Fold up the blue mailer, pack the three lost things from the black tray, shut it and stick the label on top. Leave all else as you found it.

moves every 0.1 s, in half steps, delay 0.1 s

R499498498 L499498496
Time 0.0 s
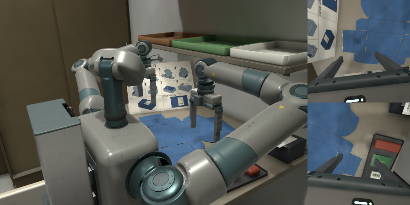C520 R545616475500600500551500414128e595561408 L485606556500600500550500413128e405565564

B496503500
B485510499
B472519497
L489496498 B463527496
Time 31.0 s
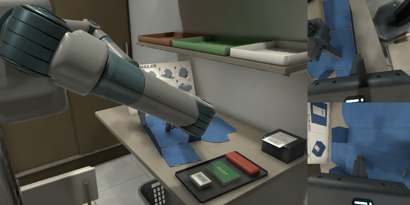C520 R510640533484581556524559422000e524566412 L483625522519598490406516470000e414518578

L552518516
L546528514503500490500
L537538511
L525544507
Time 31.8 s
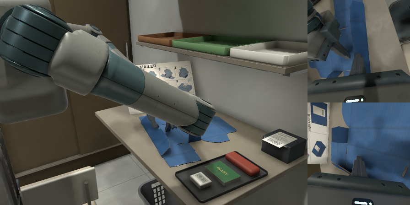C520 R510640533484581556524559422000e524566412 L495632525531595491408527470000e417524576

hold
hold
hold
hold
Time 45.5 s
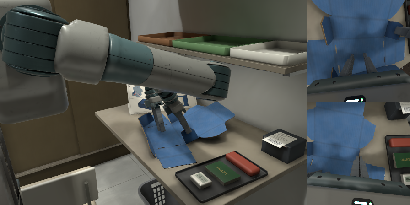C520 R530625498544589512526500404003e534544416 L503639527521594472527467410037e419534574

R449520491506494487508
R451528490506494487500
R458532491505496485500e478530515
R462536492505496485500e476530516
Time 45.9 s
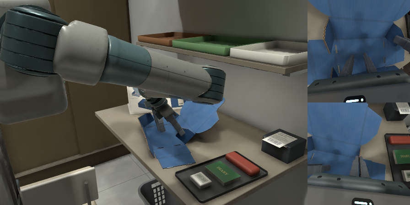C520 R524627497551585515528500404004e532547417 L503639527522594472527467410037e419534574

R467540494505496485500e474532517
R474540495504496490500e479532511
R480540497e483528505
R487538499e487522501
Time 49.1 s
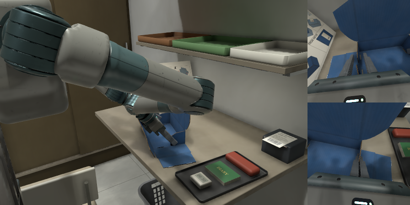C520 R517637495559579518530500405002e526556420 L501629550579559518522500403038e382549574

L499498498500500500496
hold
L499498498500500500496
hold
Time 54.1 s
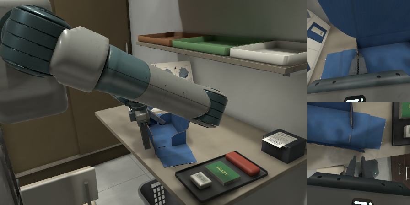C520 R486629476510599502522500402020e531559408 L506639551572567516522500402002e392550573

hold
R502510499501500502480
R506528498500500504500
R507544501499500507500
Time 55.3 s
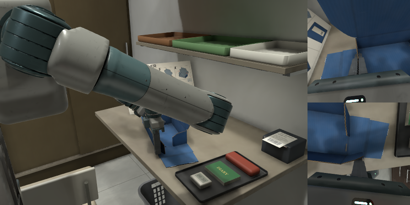C520 R499638478505600501522500403000e532561402 L506639551572567517523500403002e392551573

R546498561
R531498567499500503500
R515498569502500504500
R502498564502500504500
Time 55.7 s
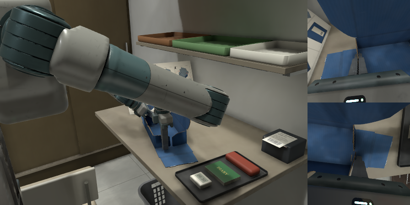C520 R506638488503600500522499403000e532558407 L506639551572567517522500403002e392550573

R489498558
R479498554501500502500
R471498546499500503500e473496552
R467498537
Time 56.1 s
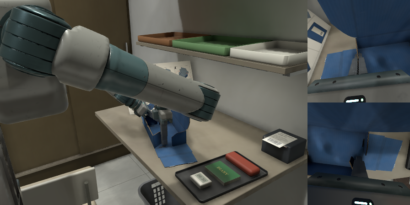C520 R505638498501600500522500402000e528558415 L506639551573567516522500402002e392550573

R464498529499500503500
R465498521500500504500
R470498512
R479498506
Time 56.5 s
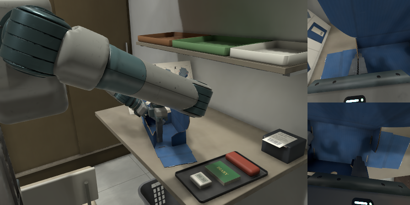C520 R499638503499600499522500402000e524558422 L506639551573567516522500402002e392550573

R486498502
hold
hold
hold
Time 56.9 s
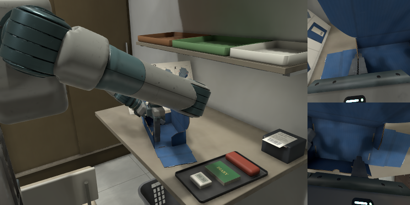C520 R497638503499600500522500402000e523558423 L506639551573567516522500402002e392550573

hold
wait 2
R507468495502500495500
R513436490504500488500
R522406480505500481500
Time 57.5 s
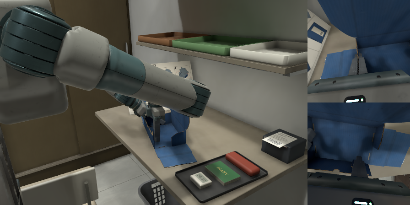C520 R497637503499600500522500402000e523558423 L506639551573567516522500402002e392550573

R532396468504500479500e544440480
R545406447508500482500e555444454
R554426426512500487500e563456421
R559456405515500494500e564478388
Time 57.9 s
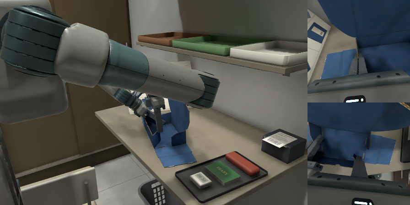C520 R503621498511599504522501403000e533548416 L506639551573567516522500402002e392550573

R559478394516500498500e561492363
R554498388518500501500e551504350 L498508496495500504500
R546510384518498501500 L498508496490500502500
R541516382518498501500 L497508497487500501500
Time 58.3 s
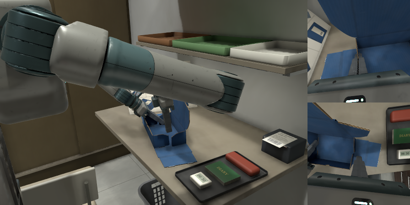C520 R511617483513598512522509403000e540547399 L506639551572567516522500402002e392550573

R537520384518498501500 L497508497486500502500
R535520389518500501500 L497508497486500502500
R530520399516500502500e499502354 L497508497486500502500
R519512430
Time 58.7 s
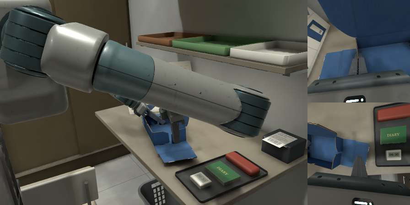C520 R518620465512597523523519405000e544550372 L506639551574567512522493403002e390550573

R510506461 L497508497493500503500
hold
hold
hold
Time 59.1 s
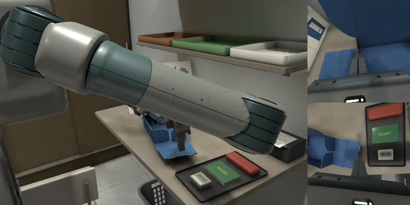C520 R520622456511596527523524406000e543549359 L506638551574567510522490403002e389549573

R495520487512498502500 L497508497497500503500
R492542480521498504500
R491564484519498505500
R497570499514498503500
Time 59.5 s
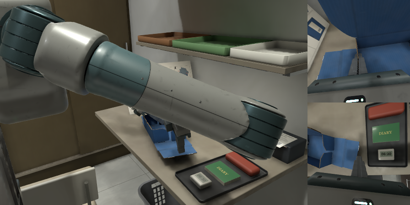C520 R520624455510594531523528407000e542551355 L506638551574566509522489403002e389549574

R501566513
R501556519
R499536520
R498516516e499508518
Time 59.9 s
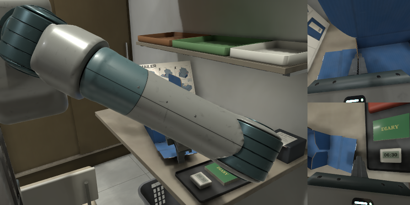C520 R520635456509593537524534409000e538558351 L506639551574566509522489403002e389549573

R498498512504500500500e501500508 L498508496502500506500
R497486510507500501500e504492500 L498508494507500506500
R496480512503500501500e506494509 L498508494511500506500
R496476517497500499500e509492529 L498508494514500507500
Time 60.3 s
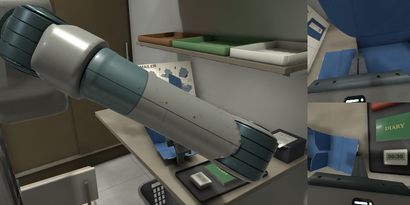C520 R519637458508592538524535410000e538559353 L506639551574567511522491403002e390550573

R494474522490502497500
R493472525486502497500 L498508494507500506500
R493470525483502496500 L498508496504500505500
R493468525483500496500 L498508496502500506500
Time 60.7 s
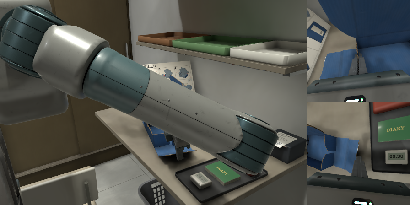C520 R519633461509593535523532408000e539557358 L506639551573567515522498403002e391550573

R492466527486500497500
R490466530490500497500
R490466534493500499500 L497508497500500504500
R490466534493500499500
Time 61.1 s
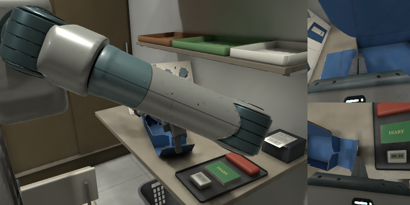C520 R518628466512596527523523406000e541554371 L506639551573567516522500402002e392550573

R492468533493500499500
R491470532495500498500
R491474532495500498500
R492476529495500498500e502482549
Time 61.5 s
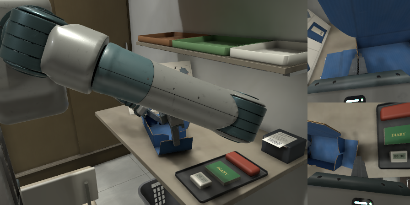C520 R517623471512597523523520405000e542553377 L506639551573567516522499402002e392550573

R494480522
hold
hold
hold
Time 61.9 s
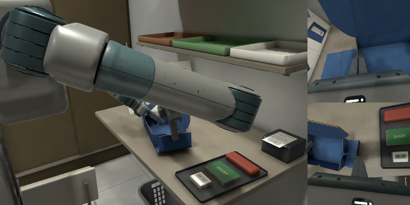C520 R516620475513597521524517404000e542550384 L506639551573567515522499402002e391550573

R499498498
hold
R498496501501500502540
R497486510502500510540
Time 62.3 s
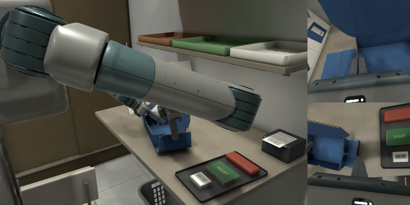C520 R516620475513597521524517404015e542550384 L506639551573567515522499402002e391550573

R495478524500500517540
R490480545504498520522
R485490564506498521500
R481504575508498520500
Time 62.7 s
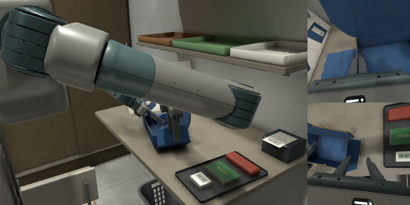C520 R515618479505598521523520405062e542549385 L506638551573567516522500402002e392550573

R481518575508498519500
R483530565
R487538553503500507500e480520541
R489534543
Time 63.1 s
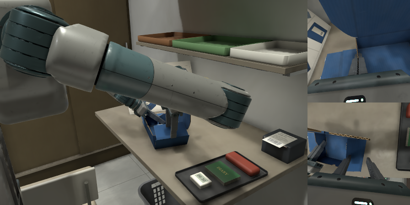C520 R512622492495597525521525406062e539553394 L506639551573567517522500402002e392551573

R492524538
R493514535497500499500
R492512529493500499500
R494516517486500497500
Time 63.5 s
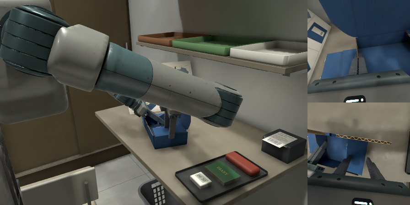C520 R511625498494597524521525405062e537554399 L506639551573567517522500402002e392550573

R497526503481500495500
R501532493478500494500
R502536484476500495500
R504532479478500494500
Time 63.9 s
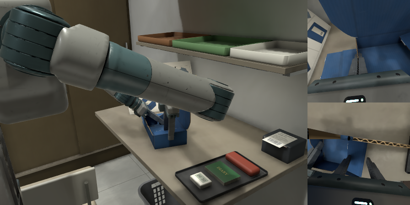C520 R510629499497599514522515403062e534554407 L506639551573567516522500402002e392550573

R505528476481500495500
R505520474483500496500
R505514476486500497500
R503506481
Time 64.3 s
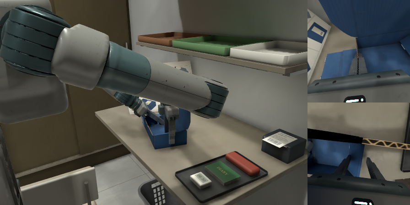C520 R511633496499600504522504402062e532554411 L506639551572567516522500402002e392550573

R502502488493500499500
hold
hold
hold
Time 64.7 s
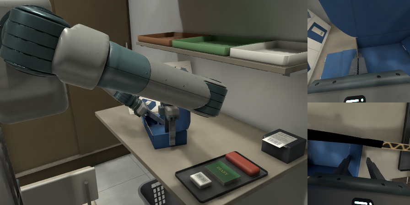C520 R511634495500600500522500402062e532554412 L506639551572567516522500402002e392550573

R500500496500500500460
R500500496500500500460
R500500496500500500460
R503500492498500501473
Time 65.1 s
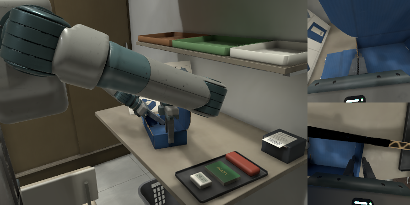C520 R511633495500600501522501403020e532554413 L507639550573567516522500402002e392550573

R503500490 L495508504
R502502495497500499500
R501504497
R501514497
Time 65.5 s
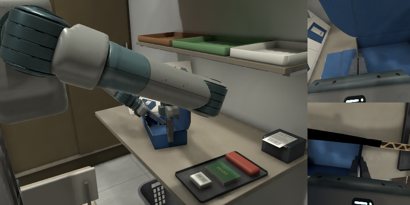C520 R511633494500600500522500403008e532553412 L507639550573567516522500402002e392551573

R501524497
R502536499
R502546499e490518502
R502558499
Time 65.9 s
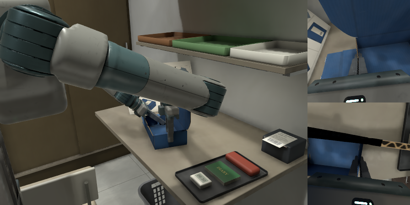C520 R511633494500600500523500403008e531553413 L507639550572567516522500402002e392551573

R502566499
R504564498
hold
R503502503500500500500 L503504503500500500500
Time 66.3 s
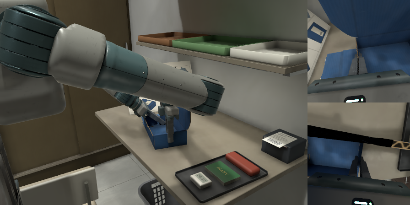C520 R511635494501600500523500403009e531554414 L506639550572567516522500402002e393551573

hold
hold
hold
hold
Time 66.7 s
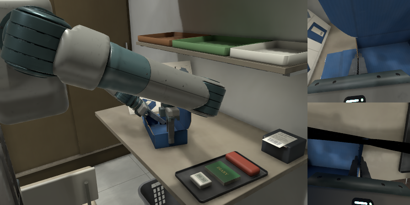C520 R512635495500600499523499403009e531554414 L507639551572567516522499402002e392550573

hold
L497504497503498501518
hold
hold
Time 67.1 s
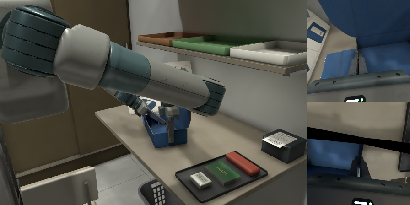C520 R512635495501600499523498403009e531554414 L507639551573567515522499402019e392550573

L498504496
L498498496502500504500
L494484496500500506500
L492468497499500509500
